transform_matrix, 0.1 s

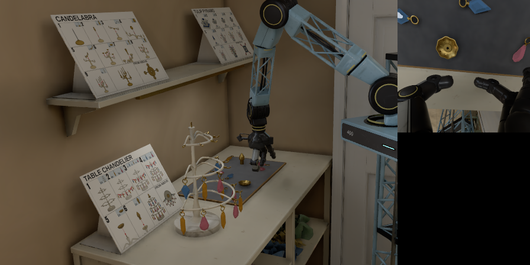R 347 -478 85, -2 -4 -100, -69 -73 5, 42, tips 0 -33 158, 30 125 157, 0 32 160, -30 125 157. Base. Camera 1190 1319 788, -29 -92 -26, -95 31 -5
matrix: 0.727 -0.686 -0.022 0.347 -0.687 -0.726 -0.042 -0.478 0.012 0.046 -0.999 0.085; gripper: 0.042; thumb: 0.000 -0.033 0.158; index: 0.030 0.125 0.157; middle: 0.000 0.032 0.160; ring: -0.030 0.125 0.157
base: 0.000 0.000 0.000

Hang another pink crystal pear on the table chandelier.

matrix: 0.655 -0.749 -0.103 0.322 -0.751 -0.660 0.020 -0.535 -0.083 0.064 -0.994 0.072; thumb: 0.000 -0.034 0.158; index: 0.030 0.124 0.157
